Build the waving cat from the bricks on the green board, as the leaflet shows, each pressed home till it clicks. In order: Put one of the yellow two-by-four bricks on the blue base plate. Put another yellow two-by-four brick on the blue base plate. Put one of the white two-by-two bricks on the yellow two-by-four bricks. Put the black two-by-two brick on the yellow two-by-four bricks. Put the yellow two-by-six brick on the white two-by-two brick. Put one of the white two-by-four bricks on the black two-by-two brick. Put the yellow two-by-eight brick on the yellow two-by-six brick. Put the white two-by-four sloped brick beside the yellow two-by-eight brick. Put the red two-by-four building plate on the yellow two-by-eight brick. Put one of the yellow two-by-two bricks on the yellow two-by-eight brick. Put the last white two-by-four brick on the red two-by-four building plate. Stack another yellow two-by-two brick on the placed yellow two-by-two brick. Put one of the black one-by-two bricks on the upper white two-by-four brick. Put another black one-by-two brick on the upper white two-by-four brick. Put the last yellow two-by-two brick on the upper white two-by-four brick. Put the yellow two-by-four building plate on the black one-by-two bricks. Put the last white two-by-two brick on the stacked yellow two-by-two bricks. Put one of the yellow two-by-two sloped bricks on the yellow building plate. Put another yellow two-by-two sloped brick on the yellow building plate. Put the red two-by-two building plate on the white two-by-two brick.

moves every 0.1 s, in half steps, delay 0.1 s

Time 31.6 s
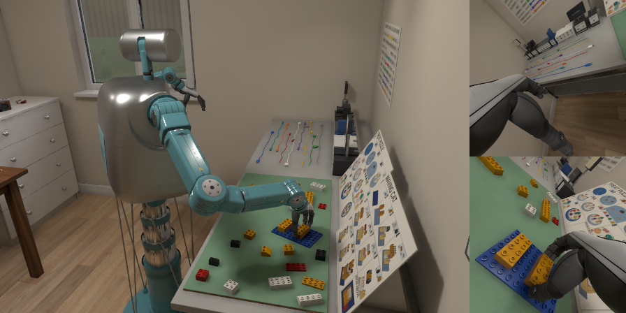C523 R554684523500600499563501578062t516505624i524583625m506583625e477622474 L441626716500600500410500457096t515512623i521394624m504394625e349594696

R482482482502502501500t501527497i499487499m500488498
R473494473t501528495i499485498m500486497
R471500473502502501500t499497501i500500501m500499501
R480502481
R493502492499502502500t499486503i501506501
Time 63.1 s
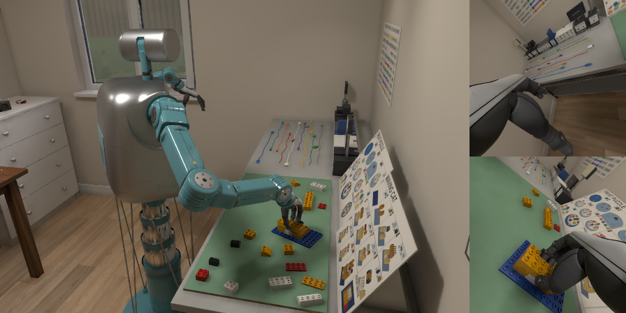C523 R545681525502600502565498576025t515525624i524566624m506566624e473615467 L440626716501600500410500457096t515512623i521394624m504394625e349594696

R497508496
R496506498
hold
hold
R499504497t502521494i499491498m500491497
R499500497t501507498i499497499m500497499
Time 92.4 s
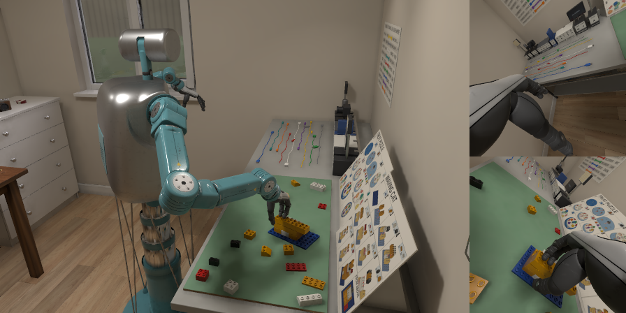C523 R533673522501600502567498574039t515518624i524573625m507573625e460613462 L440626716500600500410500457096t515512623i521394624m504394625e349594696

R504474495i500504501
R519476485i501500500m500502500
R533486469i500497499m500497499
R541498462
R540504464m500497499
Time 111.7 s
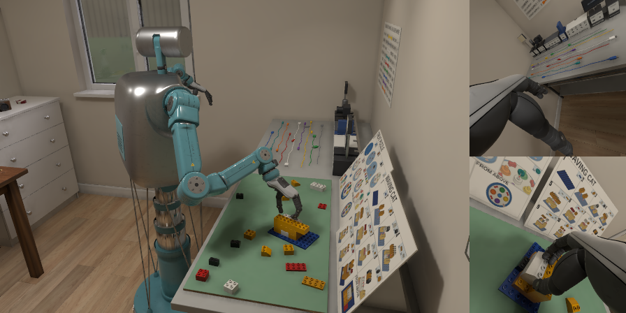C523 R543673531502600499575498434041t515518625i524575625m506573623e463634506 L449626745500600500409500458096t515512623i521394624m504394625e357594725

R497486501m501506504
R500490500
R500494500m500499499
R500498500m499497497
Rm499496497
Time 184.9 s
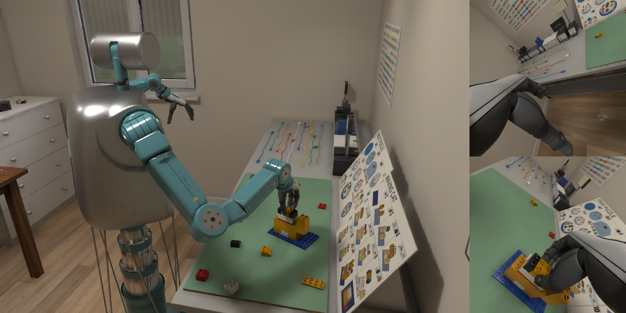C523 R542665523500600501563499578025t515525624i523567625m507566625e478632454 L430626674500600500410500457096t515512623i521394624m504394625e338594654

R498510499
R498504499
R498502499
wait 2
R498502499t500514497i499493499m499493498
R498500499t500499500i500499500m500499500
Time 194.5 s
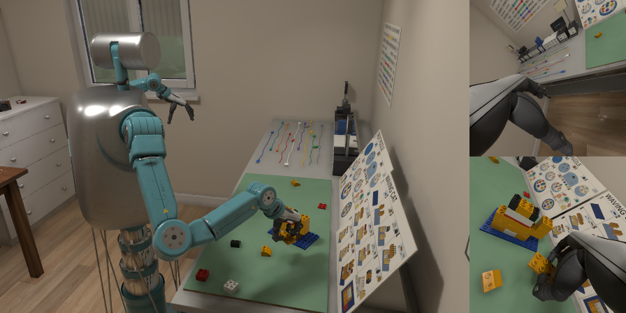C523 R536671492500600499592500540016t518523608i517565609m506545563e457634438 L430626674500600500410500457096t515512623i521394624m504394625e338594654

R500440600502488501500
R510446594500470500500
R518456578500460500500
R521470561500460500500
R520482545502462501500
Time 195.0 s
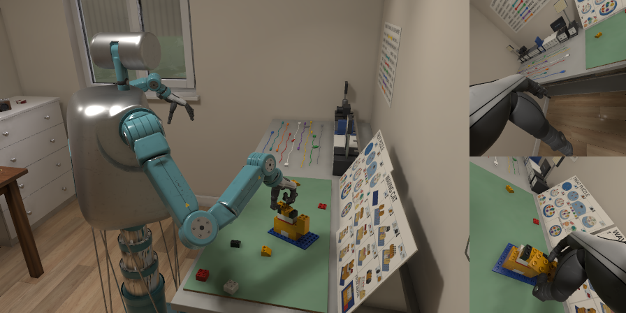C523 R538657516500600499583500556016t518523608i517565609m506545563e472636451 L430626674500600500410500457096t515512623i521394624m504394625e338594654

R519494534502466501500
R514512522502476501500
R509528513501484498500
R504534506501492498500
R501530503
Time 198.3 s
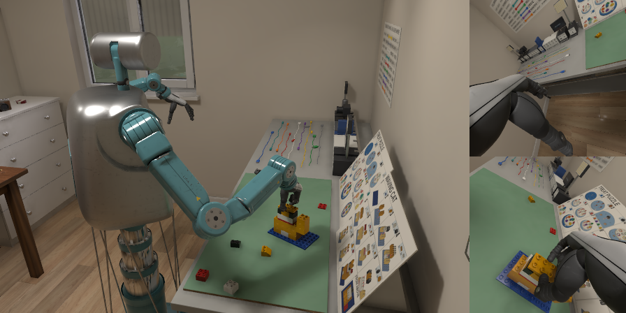C523 R542665524488599501568507573016t515524608i517565609m506545563e480634459 L430626674500600500410500457096t515512623i521394624m504394625e338594654

R500494500500504500500
R500494500500508500500
R498500499
R500504500
R500508500500502500500
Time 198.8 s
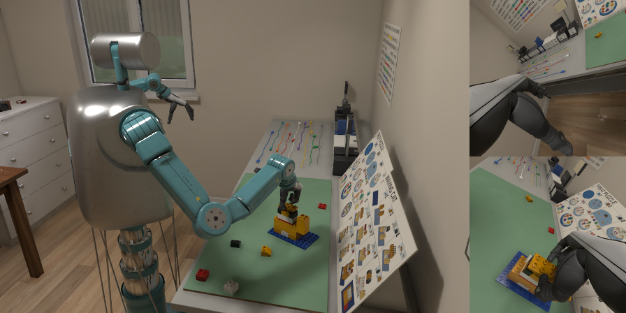C523 R542664524488599502571507570016t515524608i517565609m506545563e480634459 L430626674500600500410500457096t515512623i521394624m504394625e338594654

R500508500
R500508500
R500508500
R500510500
hold
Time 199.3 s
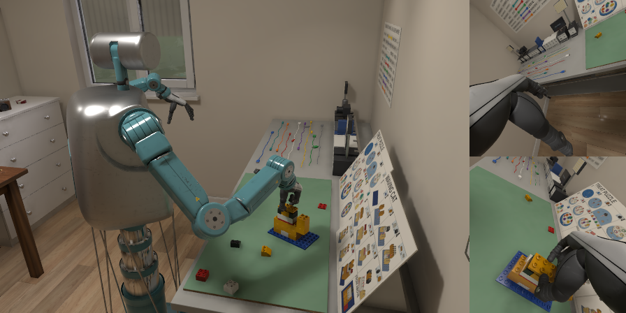C523 R542665524489599502571507570016t515524608i517565609m506545563e480634459 L430626674500600500410500457096t515512623i521394624m504394625e338594654

hold
hold
R500508500
R500506500
R500504500
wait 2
R500500500t501512493i503484492
R500496500
R500494500
hold
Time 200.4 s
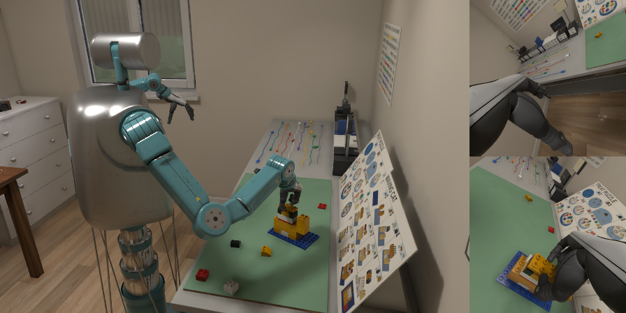C523 R542664524488599502571507570016t516524608i517565609m506545563e480634459 L430626674500600500410500457096t515512623i521394624m504394625e338594654

R498500499
R500504500
R500506500
R500506500
R500508500
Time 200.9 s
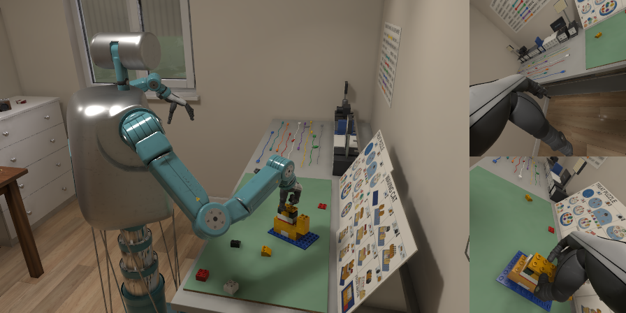C523 R542665524488599502571507570016t516524608i517565609m506545563e480634459 L430626674500600500410500457096t515512623i521394624m504394625e338594654

R500508500
hold
R500510500
hold
hold
R500506500
hold
R500504500
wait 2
R500492500
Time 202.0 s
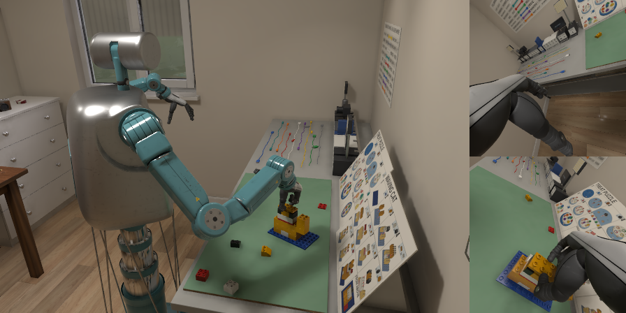C523 R542665524488599502571507570016t516524607i517565609m506545563e480634459 L430626674500600500410500457096t515512623i521394624m504394625e338594654

R500482500501498498500
R500482500503496495500
R499494497505494494500
R499502497504496495500
hold
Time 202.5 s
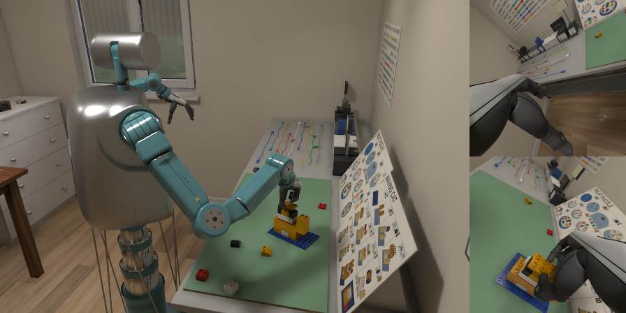C523 R542662523491600503570504572016t516524607i517566609m506545563e479634457 L430626674500600500410500457096t515512623i521394624m504394625e338594654

hold
hold
hold
R499506502503502504500
R501510503505504504500
R502510501505502504500
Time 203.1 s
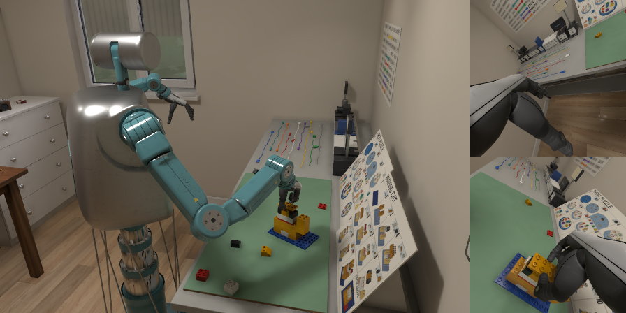C523 R542663524490599506570503571016t516524607i517566609m506545563e479634457 L430626674500600500410500457096t515512623i521394624m504394625e338594654

R500508500
R500506500500500500500
R500508500
R500508500
R500510500t499511494
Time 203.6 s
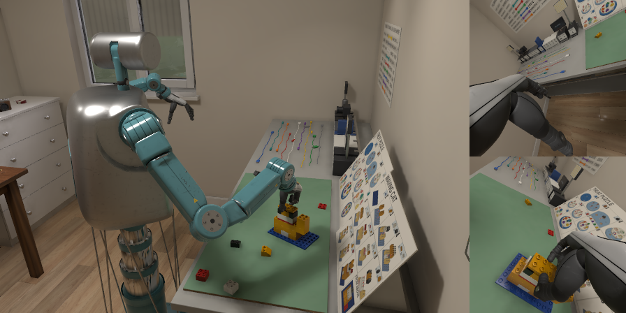C523 R542665524490599507570502571016t516524607i517566609m506545563e478635457 L430626674500600500410500457096t515512623i521394624m504394625e338594654

hold
R500508500
hold
hold
R500506500
R500504500
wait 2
R500502500t500505498i502491496
R500500500t500500499i500499500
Rt500499500i500501500
Rt500498500i500502500
R500498500t500497500i500503500
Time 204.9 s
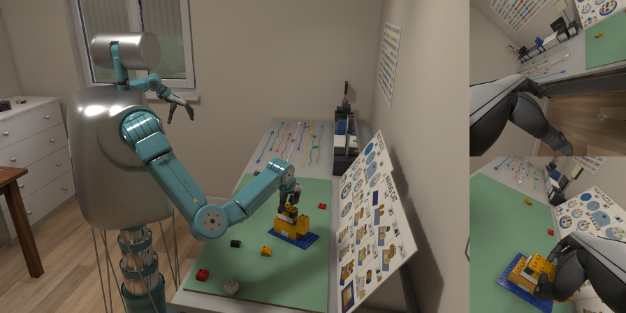C523 R542665524490599507570503571017t516524607i517567610m506545563e478635457 L430626674500600500410500457096t515512623i521394624m504394625e338594654

R500496500t499496500i499503500
R500486500t500495500i499507499m500499504e502500505
R499478497t500498500m500499506
R490482488496498494500t501501499i500503498m500500507
R480492477492496489500m500500506
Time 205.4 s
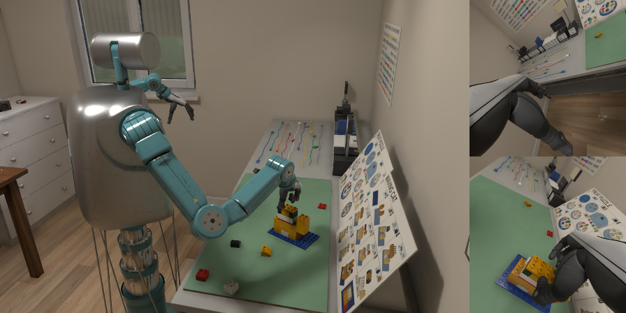C523 R541662523490599507570502571025t516518607i516574609m506544567e478635458 L430626674500600500410500457096t515512623i521394624m504394625e338593653

R476500473491494487500m500500505
R478504476490494488500m500499504
R486514487493496492500
R494522495
R498526499500500500500
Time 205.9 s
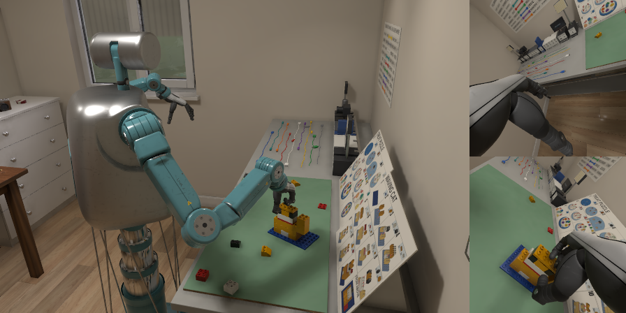C523 R537663518500600499567501574023t517520606i517573607m506543574e474634451 L430626674500600500410500457096t515512623i521394624m504394625e338593653

R500530500
R498536499
R496538498i499503504
R495536496
R495530496i499505507
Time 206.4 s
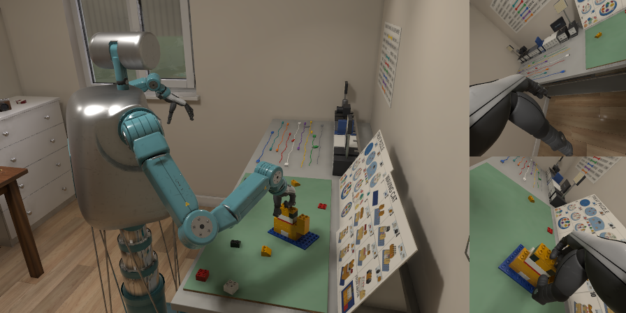C523 R538665518502600501567498574021t517520606i518571603m506543574e472635451 L429626674500600500410500457096t515512623i521394624m504394625e338593653

R494516495i498506508
R494498495i498507509
R495488496i498507508
R499486497
R502490501
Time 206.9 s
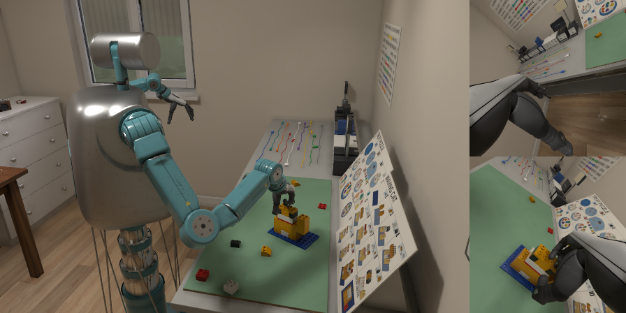C523 R537663518500600500567500574024t517520606i516576611m506543574e473634450 L430626674500600500410500457096t515512623i521394624m504394625e338594653

Ri501498498
Ri501496496
hold
hold
hold
R506500501
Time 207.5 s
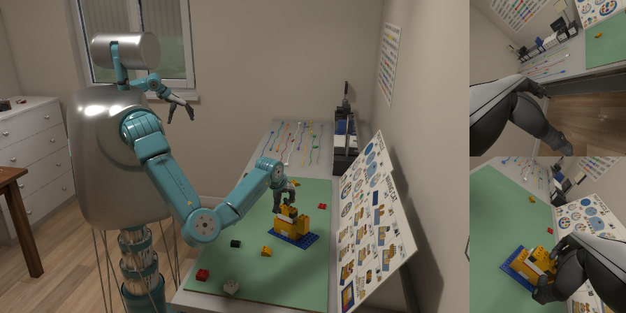C523 R537662518499600499567501574023t517520606i516574608m506543574e474634450 L430626674500600500410500457096t515512623i521394624m504394625e338593653

R512504503
R509512504
R504520502
R500524500
R498526499
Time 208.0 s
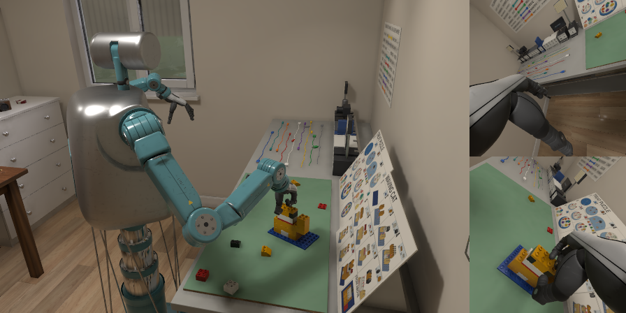C523 R539664519500600500567500574022t517520606i517573607m506543574e474634452 L430626674500600500410500457096t515512623i521394624m504394625e338593653

R497532496
R495536496
R495536496i499502504
R494532495i499503506
R494516495i499504507
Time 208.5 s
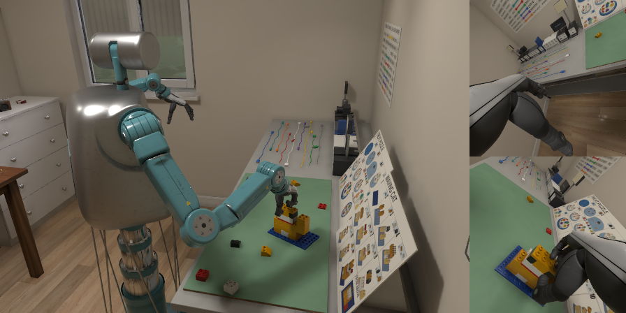C523 R540665519502600502567497574021t517520606i517571603m506543574e473635452 L429626674500600500410500457096t515512623i521394624m504394625e338593653

R494502495
R495492496i499504507
R497486496i499504505
R498488499
Ri500501499
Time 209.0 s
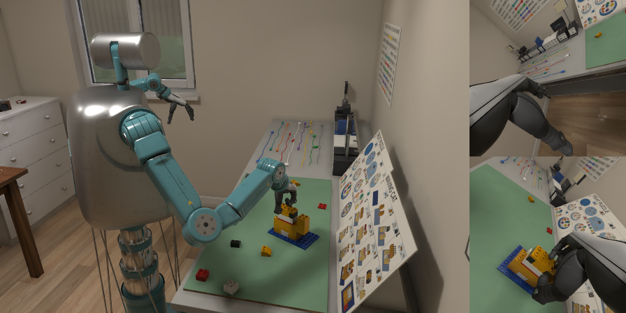C523 R539662518500600500567500574024t517520606i516576611m506543574e474634451 L430626674500600500410500457096t515512623i521394624m504394625e338594653

R500498500i500498497
Ri501497496
hold
Ri500499499
R500494500
R500484500
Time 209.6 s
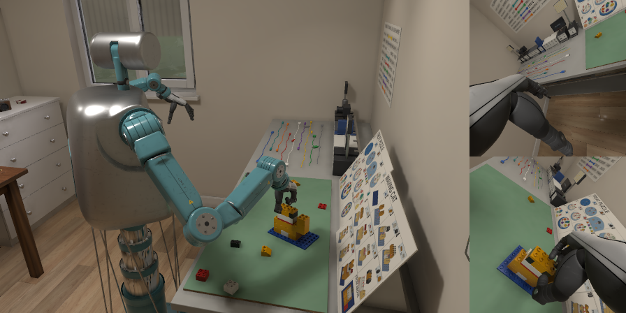C523 R539662518499600499567501574023t517520606i517573608m506543574e475633451 L430626674500600500410500457096t515512623i521394624m504394625e338593653

R500478500
R500476500
R500482500
R500492500
hold
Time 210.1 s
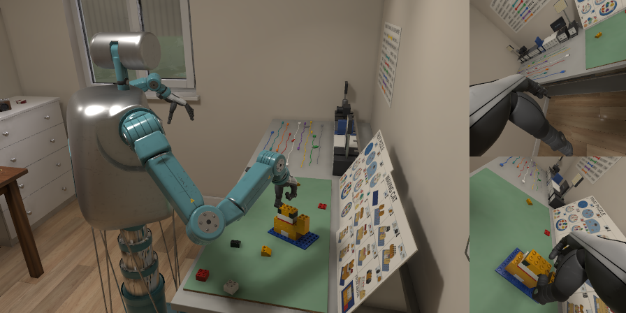C523 R539657518499600499567501574022t517520606i516573608m506543574e477632451 L430626674500600500410500457096t515512623i521394624m504394625e338593653

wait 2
Rt500498504i500504506m500500505
Rt501490513i501514514m499502521
Rt502479517i504525516m499523542
R500500500t498472512i506526509m500555544
Rt498477504i505514503m501554528
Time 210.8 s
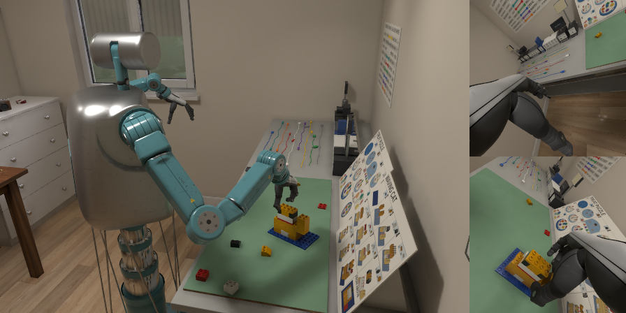C523 R539657518499600499567501574053t518506622i518594624m505553608e477632451 L430626674500600500410500457096t515512623i521394624m504394625e338593653

Ri504504500m501538509
Rt499495499i502502500m501519500
hold
hold
Rm500501500
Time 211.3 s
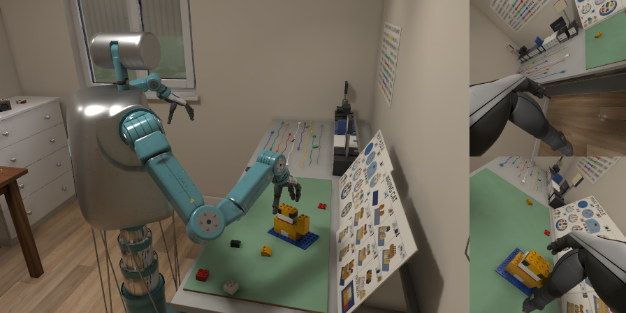C523 R539657518499600499567501574096t515488623i523606624m506606625e477632451 L430626674500600500410500457096t515512623i521394624m504394625e338593653

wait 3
R495490493t500511502i500495501m500495500
R486480482t500516502i500490501m500489500
R478476472500498500500t500516501i500488500m500488500
R471478464t500512500i501489500m500488500e479492465
R457482446500496500500t500511500i501489500m500488500e458488449
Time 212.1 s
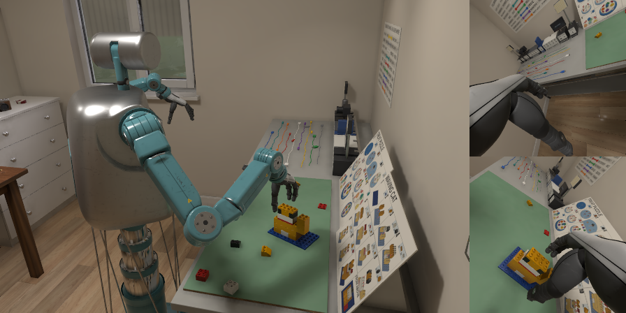C523 R535653514500600499567501574075t515504625i523593625m506595625e475630448 L430626674500600500410500457096t515512623i521394624m504394625e338593653

R442490427500496500500t500507500i500488500m500488500e436482431
R432500411500496500500t500507500i500488500m500488500e412480424
R426512406500494500500i500495500m500495500e394488435
R426524406500494500500t500503500i500496500m500495500e381496453
R427534407499494502500t500499500i500499500m500499500e374502472
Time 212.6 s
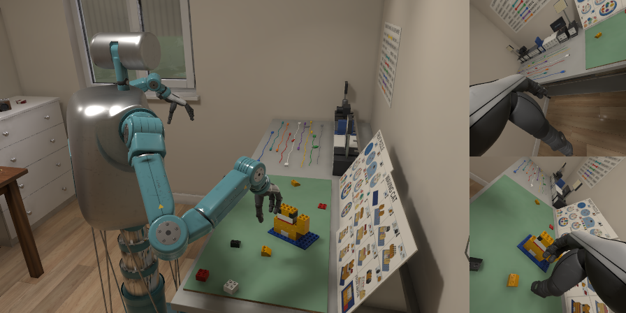C523 R519653494500600500564500577050t515514624i524579625m506580625e457627431 L430626674500600500410500457096t515512623i521394624m504394625e338594653

R429544408499496502500t500506499i500496499m500496499
R430550410499496502500t500501500i500499500m500499500
R435556415499496502500t500506500i500497500m500496500
R440558422500496500500t500499500i500501500m500501500
R448556433500496500500t500499500i500501500m500501500
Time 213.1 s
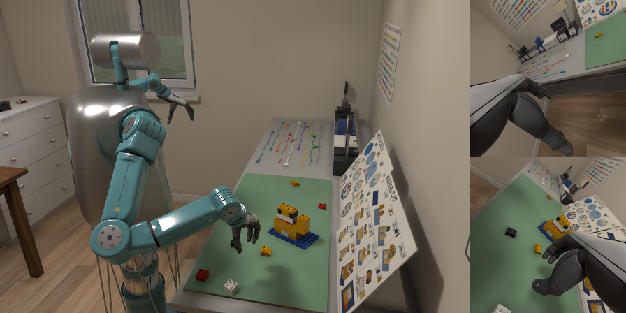C523 R502665471500600500560500580042t515518624i524576625m506576625e425627428 L430626674500600500410500457096t515512623i521394624m504394625e338593653

R457550446
R468542460497498501500
R477536469
R483532476500498500500
R488526483
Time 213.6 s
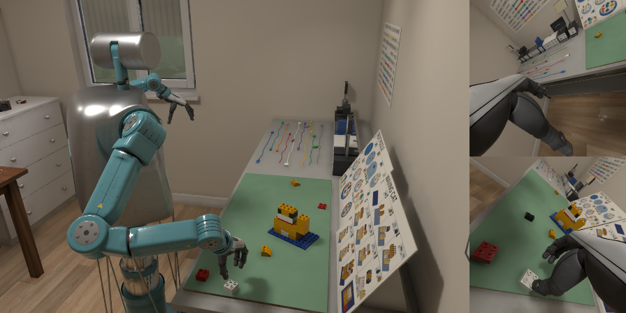C523 R492676459500600500559500581045t515517624i524577625m506577625e411625431 L430626674500600500410500457096t515512623i521394624m504394625e338593653

R493514492
R497504496
hold
R500500500
hold
R502508501
R502524501
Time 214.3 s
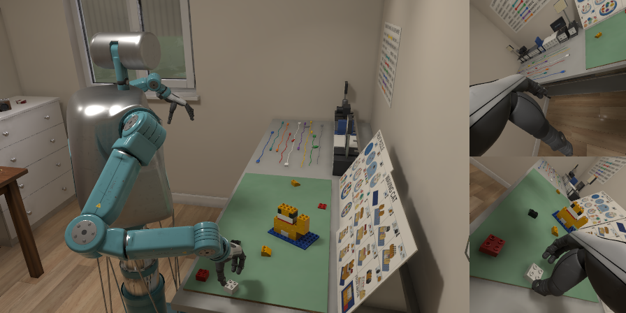C523 R491679457500600500558500581045t515517624i524577625m506577625e409625432 L430626674500600500410500457096t515512623i521394624m504394625e338593653

R504536502
R502538501
R500528500t500505500i500495500m500495500
R500514500
Rt500505500i500495500m500495500
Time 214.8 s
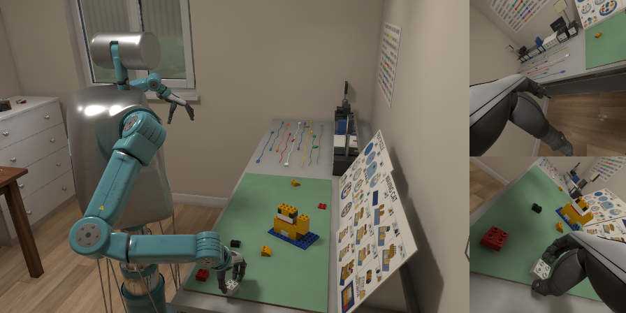C523 R491686457500600500558500581044t515517624i524576625m506576625e410627433 L430626674500600500410500457096t515512623i521394624m504394625e338593653

R500502500t500504500i500495500m500495500
Rt500504500i500495500m500495500
Rt500504500i500495500m500495500
Rt500504500i500495500m500495500
Rt500501500i500499500m500499500
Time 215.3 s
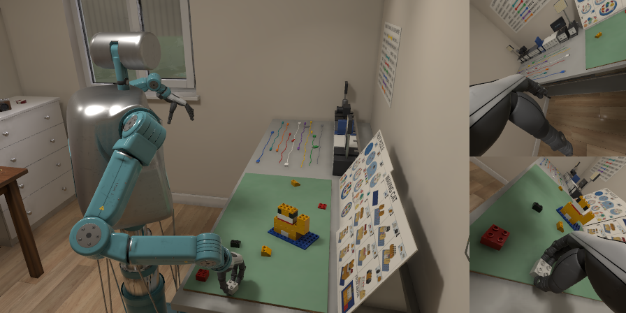C523 R492687457500600500558500581029t515524625i524568625m506568625e410628434 L430626674500600500410500457096t515512623i521394624m504394625e338593653

R500490500t501511497i499496498m500496498
R500476500t502521494i498491497m500492496
R506466505t502527491i498487496m499488495
R515464514
R534464530i499486496m499487495
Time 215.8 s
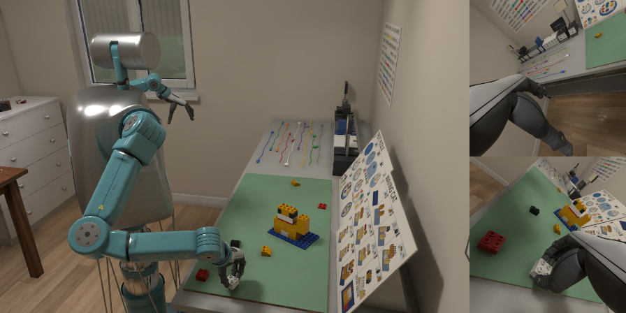C523 R492682458500600500558500581026t515526624i523567625m506567625e410626432 L430626674500600500410500457096t515512623i521394624m504394625e338593653

R560464551500502500500e561520494
R578464569500504500500
R587464578500506500500
R591462582500506500500
R593462583500506500500
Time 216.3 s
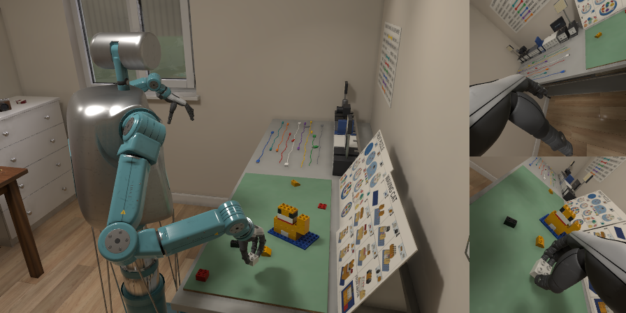C523 R510673474500600500561500579026t515526624i524567625m506567625e427630431 L430626674500600500410500457096t515512623i521394624m504394625e338594653

R593462583500506500500e618514526
R591464582501506498500e617512539
R591462582501504498500e614506549
R594462581501504498500e612502559
R592462580501506498500
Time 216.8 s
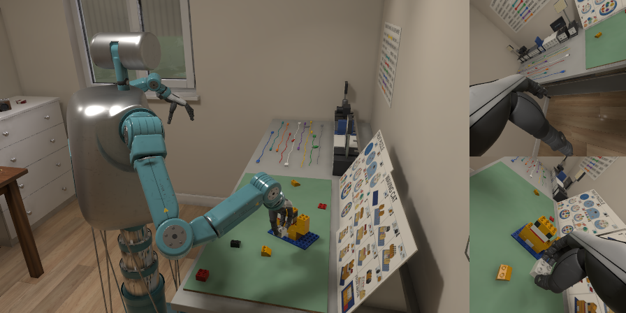C523 R534663495499600499564501577025t515526624i524567625m506567625e458633438 L430626674500600500410500457096t515512623i521394624m504394625e338594654

R587466578503506499500
R572472566503504499500
R554482549501502498500
R532498531501502498500
R514514513
